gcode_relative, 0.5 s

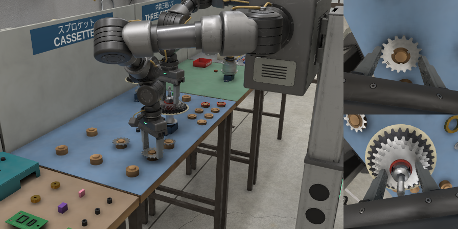R 467 8 135, 0 0 -100, 97 -25 0, 54. L 416 233 30, 0 0 -100, 91 -42 0, 71. Base. Camera -190 1253 648, 43 -82 -38, -89 -46 0

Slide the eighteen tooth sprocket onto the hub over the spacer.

T1 G91 G1 X-2.5 Y-34.6 Z34.4
T2 G91 G1 X5.9 Y-26.6 Z70.7 A-0.1 B0.0 C-3.0 S61.5
